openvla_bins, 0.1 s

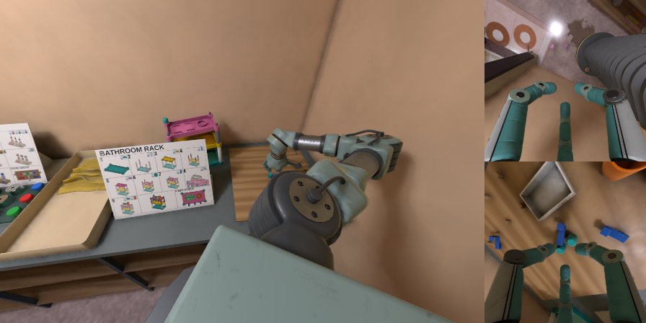R 159 50 819, 9 53 84, -83 50 -23, 38, tips 0 -27 147, 23 13 146, -23 13 147. L -383 418 16, 0 73 68, 39 -62 68, 34, tips 0 25 146, 21 -12 147, -21 -13 147. Base. Head -67 43. Camera 679, 0 -73 -68

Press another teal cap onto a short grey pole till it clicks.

128 130 130 128 128 128 68 128 128 128 128 128 128 128 128 128 128 128 128 128 128 128 61 128 128 128 128 128 128 128 128 128 128 128 128 128 128
